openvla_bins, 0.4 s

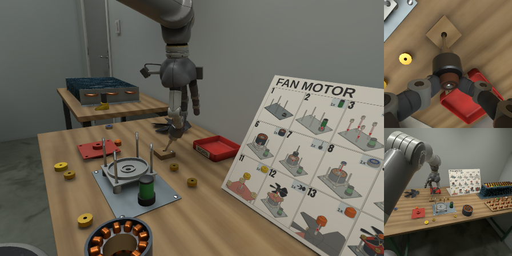R -32 -22 634, 2 91 41, 19 -41 89, 19, tips 0 -21 174, 30 94 176, 0 22 178, -30 95 176. Camera 1111, 5 -94 -33

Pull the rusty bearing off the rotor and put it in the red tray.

128 128 131 98 111 127 0 128 128 128 128 128 128 128 128 128 128 128 128
